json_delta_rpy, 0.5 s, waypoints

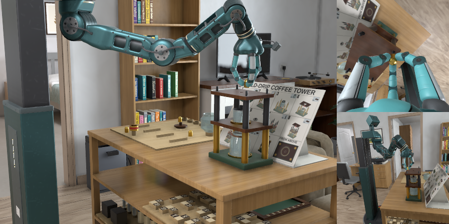R 490 -439 1125, 0 1 -100, -100 -5 0, 14, tips 0 -15 151, 13 8 151, -13 8 151. Base. Camera -503 -1444 1273, 55 82 -18, 83 -56 -1

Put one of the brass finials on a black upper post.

{"arm": {"position": {"x": -0.9, "y": 0.0, "z": -14.3}, "rotation": {"roll": -0.5, "pitch": 0.2, "yaw": 0.0}, "grip": 0.00, "thumb": {"thumb_x": 0.0, "thumb_y": 13.7, "thumb_z": -7.2}, "index": {"index_x": -19.0, "index_y": -10.9, "index_z": -12.1}, "middle": {"middle_x": 18.6, "middle_y": -10.5, "middle_z": -11.9}}}
